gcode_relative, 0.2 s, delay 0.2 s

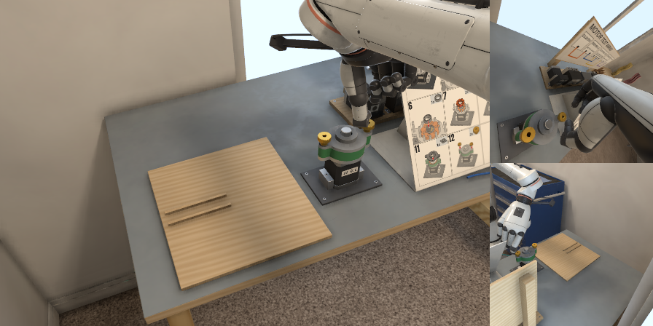R 544 -202 162, -17 -13 -98, 46 -89 4, 20, tips 24 38 155, 24 95 157, 9 62 105, -14 57 94, -31 56 84. Camera 107 315 635, 65 -35 -67, -53 -85 -7

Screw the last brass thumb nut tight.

G91 G1 X14.1 Y6.5 Z28.2 A-2.5 B-13.4 C2.5 S37.2
M100 (index) -1.0 3.1 1.9
